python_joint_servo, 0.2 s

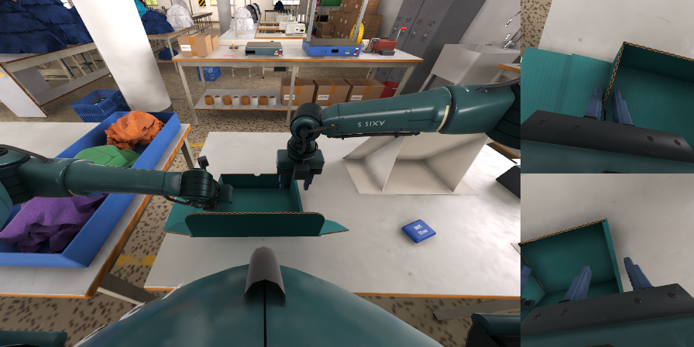R joints 103 28 -110 103 -84 74 72, 448 -92 902, 5 -1 -100, 1 -100 1, 59. L joints 81 42 -106 121 -137 73 91, 452 141 828, 49 1 -87, 1 -100 0, 17. Torso joints 358. Base. Head 1 45. Camera 111 1 1288, 71 1 -71, 2 -100 0
right.servo_j([1.800, 0.484, -1.926, 1.791, -1.474, 1.288, 1.258])
right.gripper.move(0.059)
left.servo_j([1.421, 0.737, -1.845, 2.109, -2.400, 1.280, 1.589])
left.gripper.move(0.017)
torso.move(0.358)
base.move(0.000, 0.000, 0.000)
head.move(0.018, 0.786)

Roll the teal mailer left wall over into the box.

right.servo_j([1.740, 0.505, -1.960, 1.760, -1.484, 1.245, 1.206])
left.servo_j([1.434, 0.747, -1.837, 2.144, -2.392, 1.304, 1.598])
left.gripper.move(0.053)
head.move(0.019, 0.784)
